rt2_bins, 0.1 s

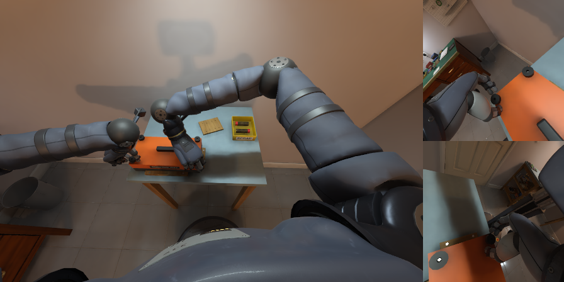R 376 -13 84, 6 4 -100, -88 -48 -7, 34, tips 14 22 124, 24 71 125, 7 71 125, -10 40 66, -21 39 60. L 445 221 84, -2 -7 -100, -40 -91 8, 34, tips 15 -23 124, 24 -71 125, 7 -71 125, -10 -40 66, -22 -39 60. Base. Head -14 55. Camera 121 -17 569, 56 -14 -82, -24 -97 0

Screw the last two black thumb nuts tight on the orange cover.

0 128 128 128 128 128 130 164 128 128 128 128 128 128 128 128 128 128 128 128 128 128 128 128 128 128 128 128 129 166 128 128 128 128 128 128 128 128 128 128 128 128 128 128 128 128 128 128 128 128
